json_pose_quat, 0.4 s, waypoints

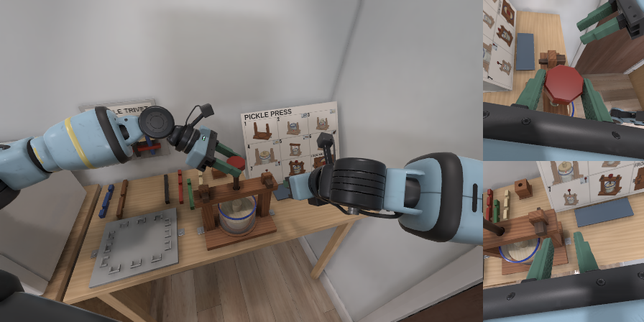R 531 -37 229, 63 34 -70, 48 -88 0, 30. L 530 118 262, 19 -80 -57, -97 -23 0, 50. Base. Camera 160 19 592, 75 17 -64, 22 -98 0
{"right": {"position": [0.531, -0.037, 0.229], "rotation": [0.096, -0.892, -0.228, -0.378], "gripper": 0.030}, "left": {"position": [0.530, 0.118, 0.262], "rotation": [0.287, 0.697, -0.549, 0.361], "gripper": 0.050}, "base": [0.000, 0.000, 0.000]}

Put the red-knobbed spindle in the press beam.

{"left": {"position": [0.530, 0.118, 0.228], "rotation": [0.286, 0.697, -0.549, 0.362], "gripper": 0.042}}
